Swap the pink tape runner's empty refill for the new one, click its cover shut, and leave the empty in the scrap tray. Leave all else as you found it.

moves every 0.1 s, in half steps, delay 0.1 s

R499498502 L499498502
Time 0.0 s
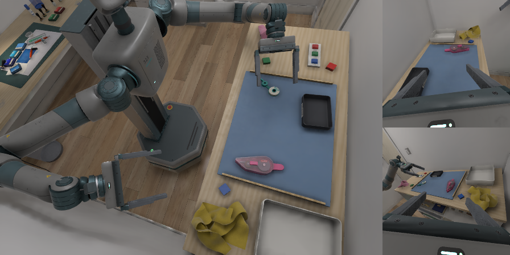C562 R452655294586543527509540409128e315633307 L559671383500555416400501501128e537677509

R499494502 L499494502
R499484502e501486498 L499484502e499486498
R499468502e501470498 L499468502e500470500
R499450502e501452498 L499450502e500454500
R499436504e501442498 L499438502e501442498
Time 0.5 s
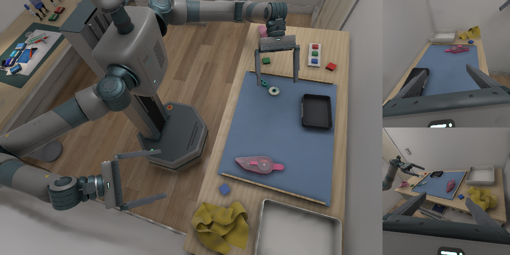C562 R452653294586543527509541409128e315631306 L559669383500555416400501501128e537675509

R499426504e501436498 L499428502e503436497
R499430502e501438498 L499430502e503436497
R499440502e501442498 L499438502e501442498
R499442502e501442498 L499442502e500444500
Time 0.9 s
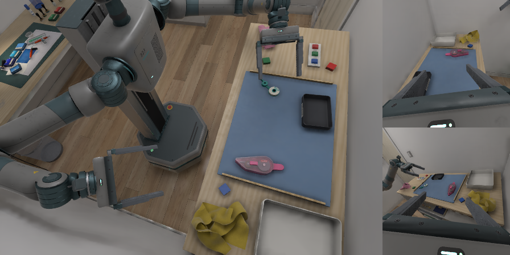C562 R452643294586543527509540409128e315622306 L559659383500555416400501501128e538666509

R499442502e501442498 L499442502e500444500
R499442502e501442498 L499444502e500446500
R499444502e501446498 L499446502e500448500
R499446502e501448498 L499446502e500450500
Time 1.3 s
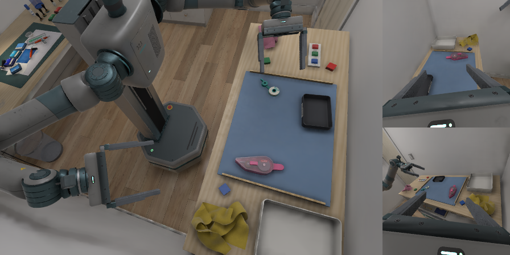C562 R452634294586543527509541409128e315613306 L559650383500555416400501501128e538657509

R499446502e501448498 L499446502e500450500
R499446502e501448498 L499446502e500450500
R497452503e501450498 L497452503e498452501
R497462503e499456498 L497464503e497462503
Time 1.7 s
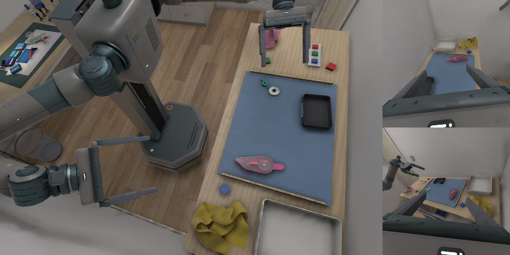C562 R452626294586543527509541409128e315604306 L559642383500555416400501501128e538648509

hold
R499490504
hold
hold
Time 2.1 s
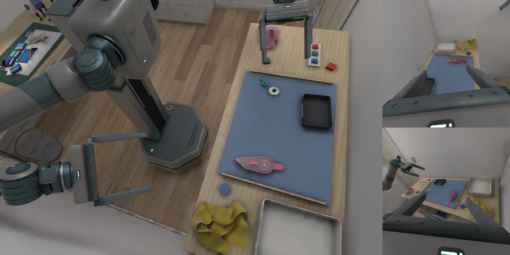C562 R452622294586543527509541409128e315599307 L559638383500555416400501501128e537644509

hold
hold
B500501499
B500505491
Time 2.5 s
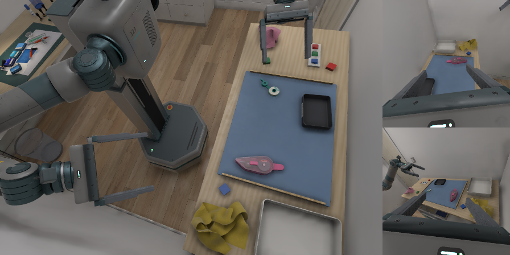C562 R452622294586543527509541409128e315599307 L559638383500555416400501501128e537643509

B500512479
B501519465
B502526453
B502533441
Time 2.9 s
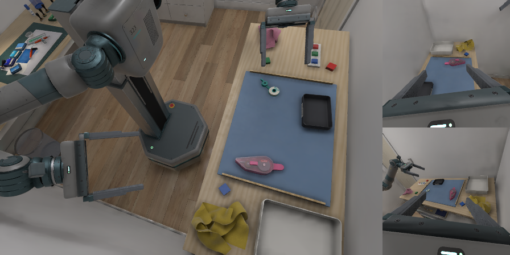C562 R444622296588543521502541409128e309599316 L557637376494555417400501508128e543643506

L501498504 B502538433
B503540427
B504542423
B504543422
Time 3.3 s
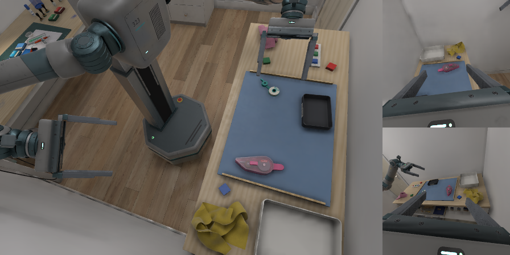C562 R423621305590543503484540410128e296599349 L549637362477555419404501528128e560643492

B503542423
B503539427
B503536434
B502532443
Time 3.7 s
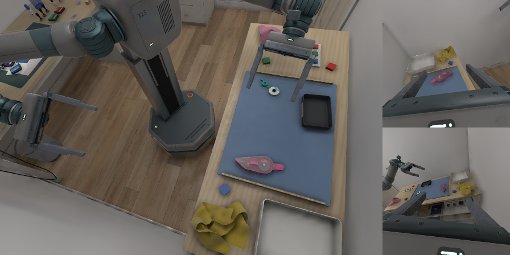C562 R402621320589543483464540416128e287599391 L538637347460555426412501548128e577643471

B501526453
B501518465
B500511479
hold
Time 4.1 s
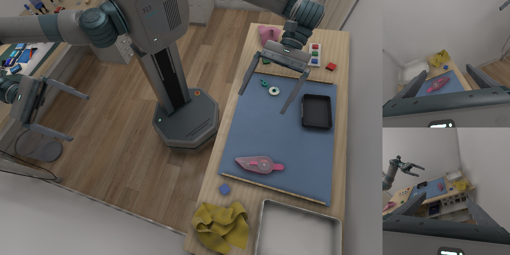C562 R392621330586543472454540421128e287599418 L531637340451555432419501559128e585643456

hold
hold
hold
hold
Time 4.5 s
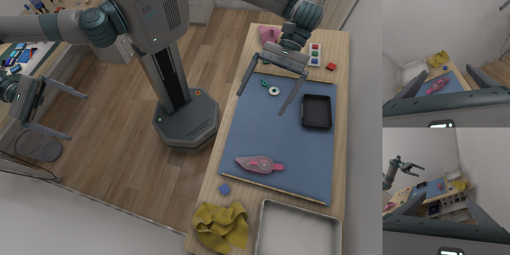C562 R391622330586543471454541421128e287599421 L529637340451555432419501559128e586643455

hold
R518504503499492502460 L510514497505494496460
R536514502497482503460 L517534487514486492460
R570532499495466506460 L532568468525472485460
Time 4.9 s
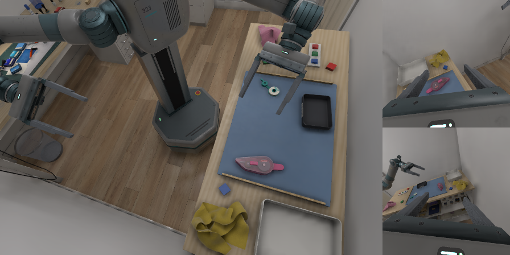C562 R392622330586543473455540420096e287599420 L530638340452556432419501558098e586643455

R601546496494454508460 L547598453534458482460
R627558493491446511471 L560622441536446481460
R641564493489442512500 L567634435535440486460
R648566495486444510500 L572640433528436490466
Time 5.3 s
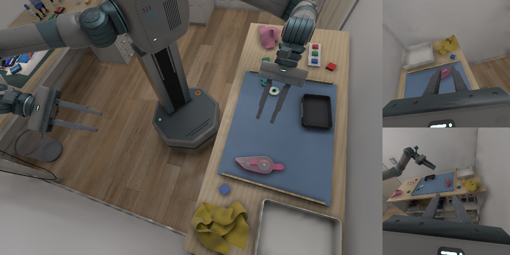C562 R408629329588546493474535410042e289601400 L537654332472571435408500539019e584641449

R648568495486448510500 L570638432517436495500
R648568495486454510500 L568632433505436496500
R647568491486458508500 L561622437496440499500
R649566488484464509500 L550598448489452499500
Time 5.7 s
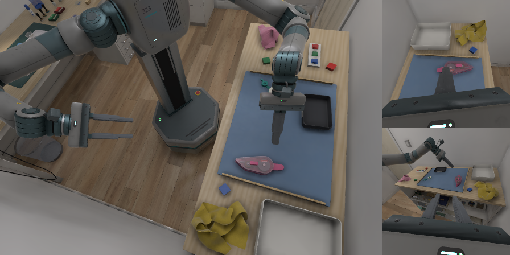C562 R431641327584552515500528404042e301606368 L548676320496578438400500506000e578646441

R649566484483470507500 L537572462487464499500
R649568484483478507500 L523540479
R649568484485482506500e635548382
R649568482485488506500e639542396 L504504499498496499500
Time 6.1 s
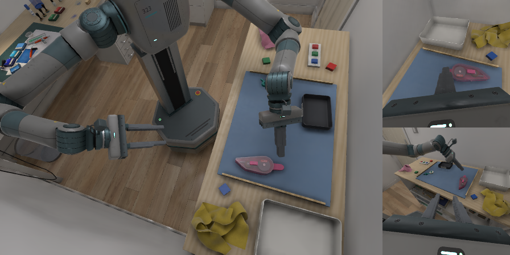C562 R455652325579557524515520403042e320615343 L554687314509575434401500487000e573655438

R650566478483494507500e640536408
R649568476483500507500e643534419
R649568476484506509500e646530429
R651566473486512508500e644522438
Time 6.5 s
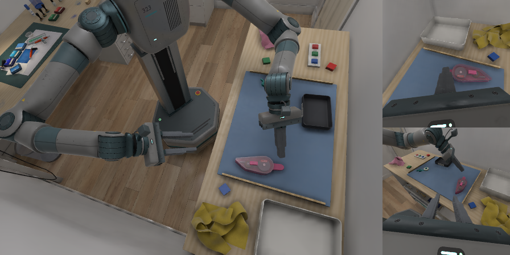C562 R478663321575561523519513403042e342621327 L554688314510574434401500486000e572655438

R651566473486516508500
R649566470486522508500
R647564468486528508500
R643564469486532508500
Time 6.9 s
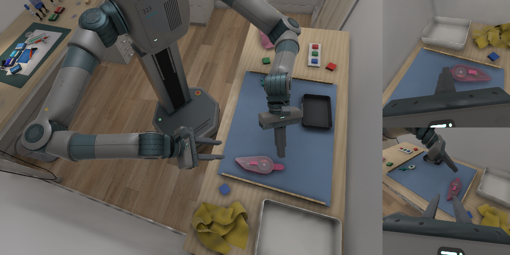C562 R502674316574566513511507401042e365625318 L554688314510574434401500486000e572656438

R633558470488536508500
R607546475490532507500
R578532482493526506500
R544516487
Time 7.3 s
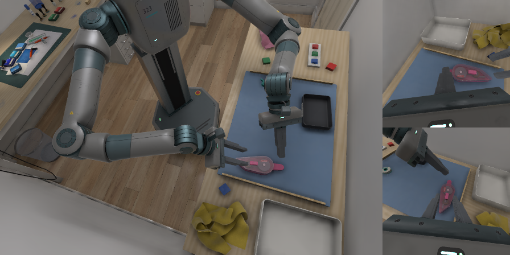C562 R523684312571570497494501400042e388628315 L554688314510574434401500486000e572655438

hold
hold
hold
hold
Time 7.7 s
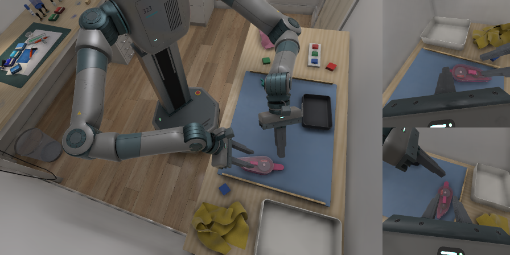C562 R527685311570571493489500401042e395630315 L554688314510574434401500486000e572655438

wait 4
R497498505 L499496504
hold
L499496504
hold
hold
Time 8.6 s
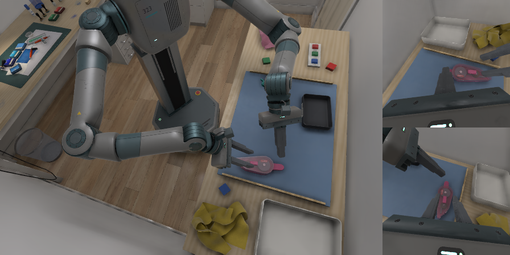C562 R527685311570571492489500401042e394630315 L554688314510574434401500486000e572655438

R507510502500500500496 L502514493
R516526504500502500488 L505532482
R524542504 L508554471500498500500
R528550504 L509564466
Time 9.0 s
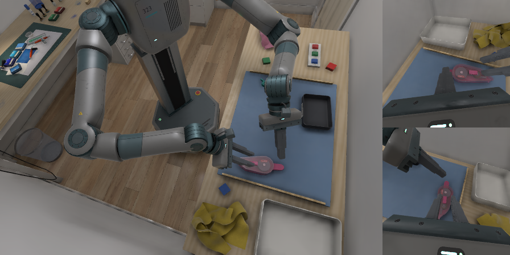C562 R528688311570571492489500401030e395631315 L555690312510574434401500486000e572656438

R524548504 L506564471
R518544503498500499500e527524507 L504554478
R511532503 L502538487
R507524502 L502526491
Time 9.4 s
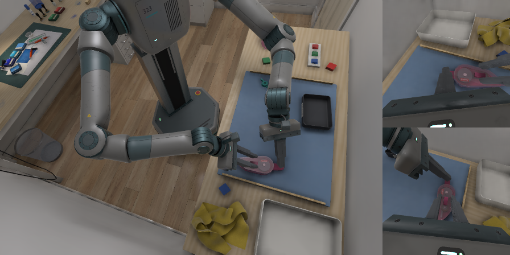C562 R532695311570571492488500401030e400636316 L556700307510575434401500485000e567660435

R505514503 L501516498
R503510503
L499504502
L499500502
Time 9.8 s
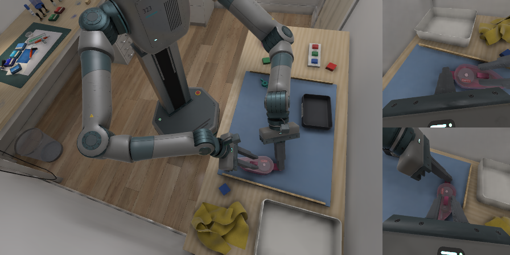C562 R533698311570571492488500401030e401637317 L556703306510574434401500485000e566661434

R499498502
R499498502500500500470
hold
hold
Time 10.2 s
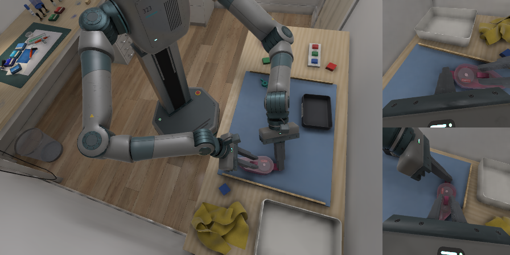C562 R533698311570570491488500401014e401637317 L556704306510574434401500485000e566661434

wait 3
L501510502
L501522502
R499496502 L499532502
L499538502500500500500
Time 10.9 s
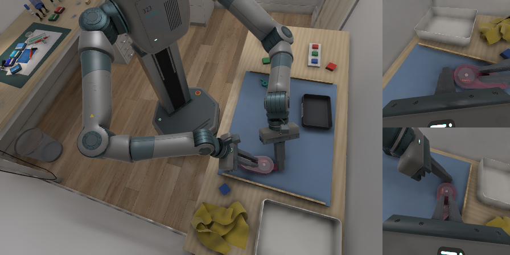C562 R533698311570571492488500401013e401637317 L556704306510574434401500485000e566661434

R501492502 L499540502
R501488502
R501482502
R501474502
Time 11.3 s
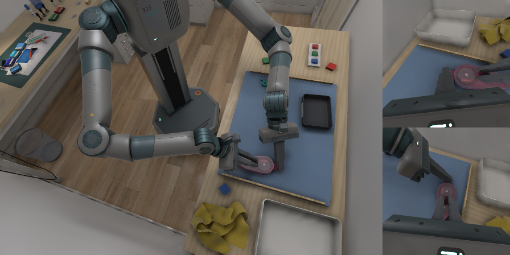C562 R533698311570571491488499401013e402637317 L556704306510572432401500485000e566663435

R501466502
R499458502
R496464499
R501466498 L499538502
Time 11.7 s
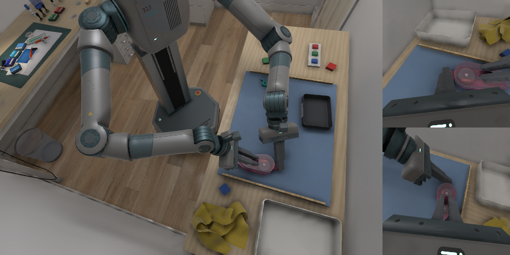C562 R532694312570571491488499401013e401635317 L556704306510572432401500485000e566663435

R504470499 L499526502
R502476499 L499512502
R500484500 L499504502
L499498502
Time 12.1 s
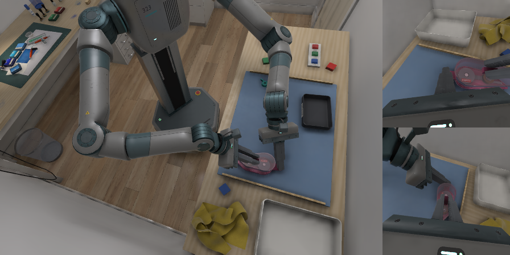C562 R532689311570571491488500401013e401633316 L556704306510573432401500485000e566663435

hold
L499496502
hold
hold
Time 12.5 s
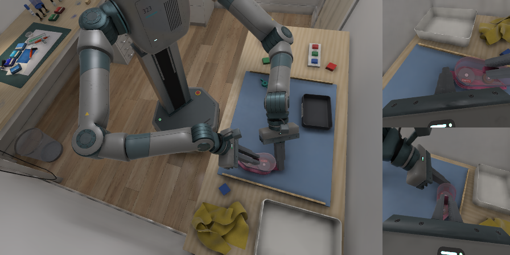C562 R532688311570571492488500401013e400632316 L556704306510574434401500485000e566662434

hold
R502486493
R505474480 L499496502
R510456449 L501484502
R517444422e524458495 L499468502500500500540
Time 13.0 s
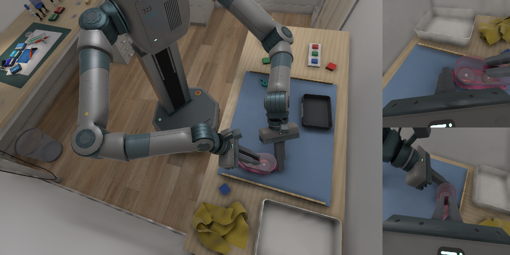C562 R533687310570570492488500401013e400631316 L556704306510574434401500485000e566662434

R521438400e534458496 L490456507498496501540
R523438393 L472452512496490499540
R520446409 L442458523494486500528
R514458432 L420464531493484498500
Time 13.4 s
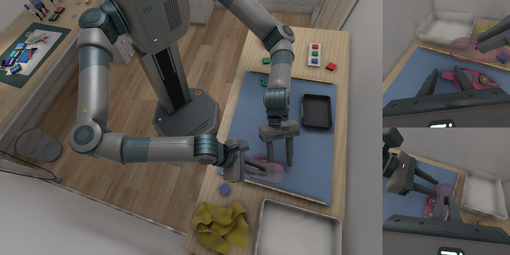C562 R536678296570571492489500401013e404625315 L555698307511574433401500483058e567660434

R507474460 L418472532493486498500
L433478528493488498500
L461484517
hold
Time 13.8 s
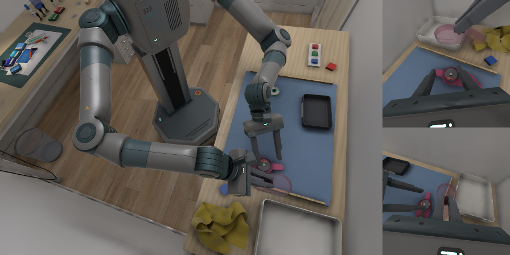C562 R538673287570571492489500401013e408623315 L543693311517571432403500475068e564664434

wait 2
L499498502
hold
L499498502
hold
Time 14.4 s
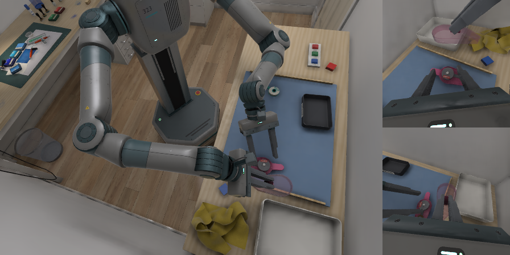C562 R538673287570571492488500401013e408623315 L541693312519570431404500474068e563665433

hold
L500514494502500501497
L501530487502500501492
L501544483
L502546485
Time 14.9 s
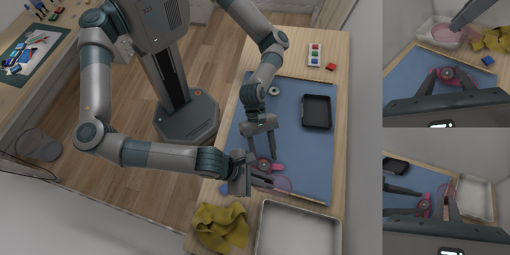C562 R538673287570571492488500401013e408623315 L541696311518571432404500474060e562665433

L503536489
L503524495
L501514498
L500508500
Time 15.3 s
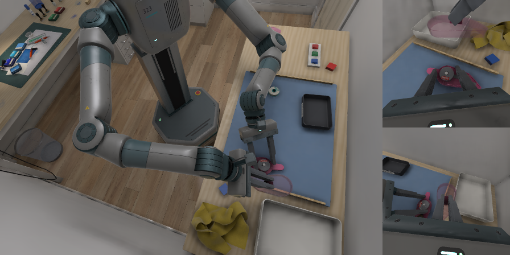C562 R538673287570571492488500401013e408623315 L541701309518571432404500474060e560667432

hold
hold
hold
L501498502500500500460
L499498502500500500460
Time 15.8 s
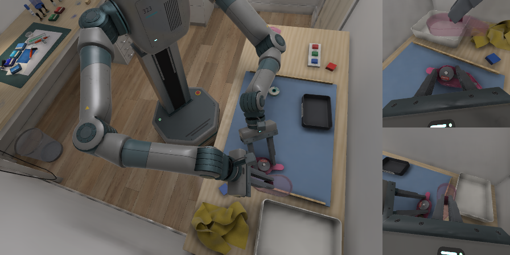C562 R538673287570571492488500401013e408623315 L541702308518571432404500474060e560668432

L499498502500500500460
L499498502500500500490
L499498502500500500490
L501498504500500500490
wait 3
L499498502
hold
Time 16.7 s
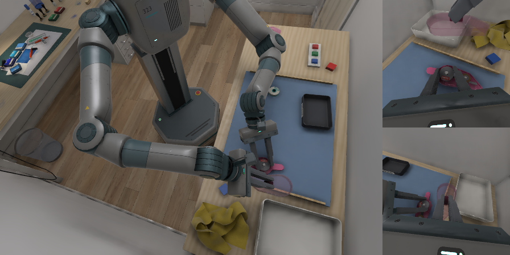C562 R538673287570571492488500401013e408623315 L541702308518571432404500474042e560668432

hold
L499492502
L501488502
L501478502
L501472502
L501464502
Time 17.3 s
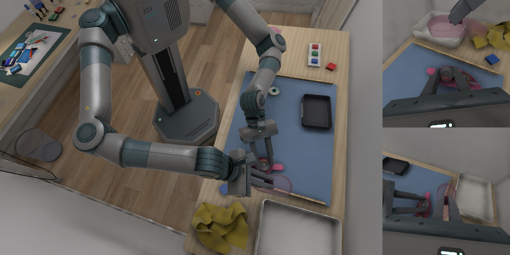C562 R538673287570571492488500401013e408623315 L541701308518571432404500474042e560667432

L502460506498498501500
L512460513498486501500
L529464527500474500500
L563470553500460500500e513494511
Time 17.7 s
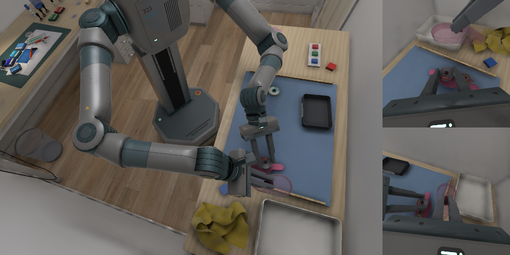C562 R538673287570571492488500401013e408623315 L542695309520571433404499470042e561665431

L594474579499452498500
L621478603499450498500
L631484614500452500500
L636488619500456500500
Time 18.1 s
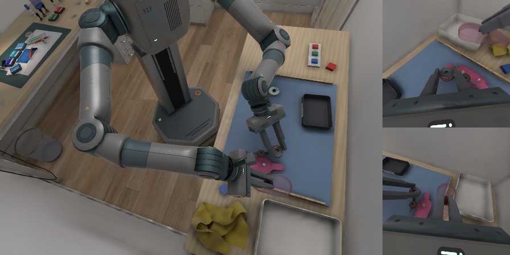C562 R538673287570571492488500401013e408623315 L556691321536571440415500448042e564665436

L637492621500458500500e564478584
L635496621500460500500e565472588
L635498621502460499500e560472587
L633502622502460499500e548484586
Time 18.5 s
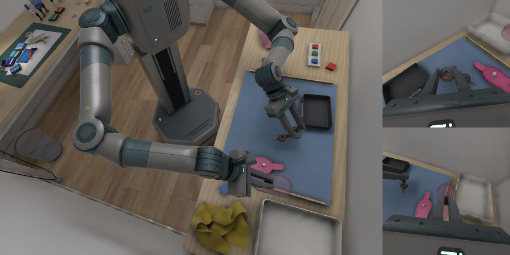C562 R538673287570571492488500401013e408623315 L578690340549571449429499430042e574663449

L633504622502458499500e540486582
L629508617499456498500e540472574
L619512611499454498500e534470561
L597514591499456498500e528468538
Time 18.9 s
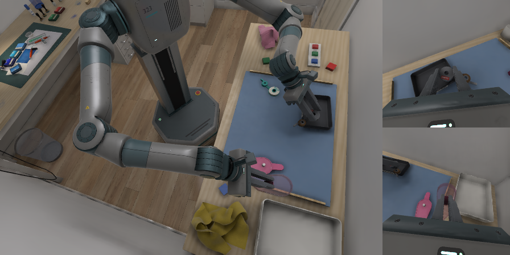C562 R538673287570571492488500401013e408623315 L599692358559571462446500416042e581660463

L567512566500462500500e517472516
L536508539500474500500e510478499
Le505488494
L504500507
